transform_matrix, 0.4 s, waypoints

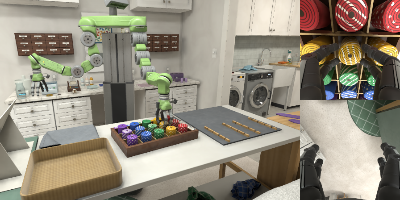R 181 -556 181, 0 0 -100, 100 1 0, 126, tips 18 -74 147, 18 74 147, -18 74 147, -18 -74 147. L 595 373 79, 0 0 -100, 90 44 0, 48, tips 19 32 146, 18 -32 146, -18 -32 146, -18 32 146. Base. Camera 1701 286 535, -96 0 -27, 1 100 -1
right matrix: -0.014 1.000 -0.002 0.181 1.000 0.014 0.003 -0.556 0.003 -0.002 -1.000 0.181; gripper: 0.126; thumb: 0.018 -0.074 0.147; index: 0.018 0.074 0.147; middle: -0.018 0.074 0.147; ring: -0.018 -0.074 0.147
left matrix: -0.444 0.896 0.001 0.595 0.896 0.444 0.002 0.373 0.001 0.002 -1.000 0.079; gripper: 0.048; thumb: 0.019 0.032 0.146; index: 0.018 -0.032 0.146; middle: -0.018 -0.032 0.146; ring: -0.018 0.032 0.146
base: 0.000 0.000 0.000

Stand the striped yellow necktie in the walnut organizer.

right matrix: -0.014 1.000 -0.002 0.181 1.000 0.014 0.002 -0.556 0.002 -0.002 -1.000 0.181
left matrix: -0.444 0.896 0.002 0.593 0.896 0.444 0.003 0.378 0.001 0.003 -1.000 0.157; gripper: 0.050; thumb: 0.019 0.033 0.147; index: 0.018 -0.033 0.147; middle: -0.018 -0.033 0.147
